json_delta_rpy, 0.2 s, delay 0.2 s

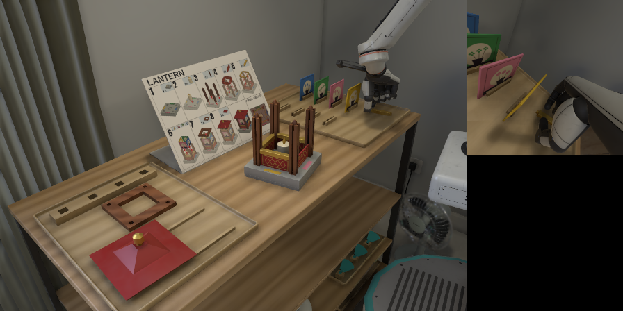R 468 -311 14, 0 -4 -100, -3 -100 4, 11, tips 24 44 155, 25 90 157, 9 61 105, -14 58 94, -30 55 84. Base. Camera 130 1059 585, 51 -70 -49, -82 -56 -6

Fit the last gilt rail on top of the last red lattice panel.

{"arm": {"position": {"x": 0.7, "y": -0.2, "z": -4.9}}}
